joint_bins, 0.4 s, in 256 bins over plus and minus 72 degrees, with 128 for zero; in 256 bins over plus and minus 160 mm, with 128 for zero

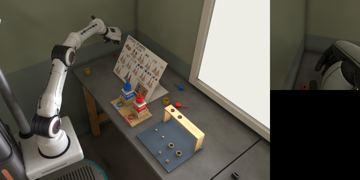R joints -46 43 59 -35 42 61, 676 622 990, 5 45 -89, 100 -6 2, 14, tips 24 41 155, 24 92 156, 9 62 105, -14 57 94, -30 55 84. Torso joints 434. Base. Camera 125 -864 1942, 33 66 -68, 89 -45 -1

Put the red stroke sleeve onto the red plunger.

131 155 102 160 119 91 26 128 128 128 128 128 128 128 128 128 128 128 128 128 128 128 128 128 128 128
